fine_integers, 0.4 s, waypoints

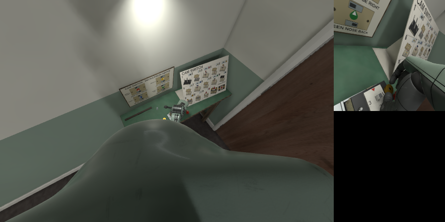R 522 -229 71, 2 -2 -100, 75 -66 3, 14, tips 22 33 129, 23 79 131, 8 52 90, -14 48 80. Camera 92 -14 965, 44 -10 -89, -22 -98 0
52225,-22901,7143,28350,12916,240,1359,2242,3310,12854,2325,7918,13087,753,5241,8957,-1360,4825,7973

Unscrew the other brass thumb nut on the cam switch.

52234,-22853,7169,28314,13003,244,598,2242,3762,12854,2438,7296,13092,751,5255,8983,-1358,4833,7920
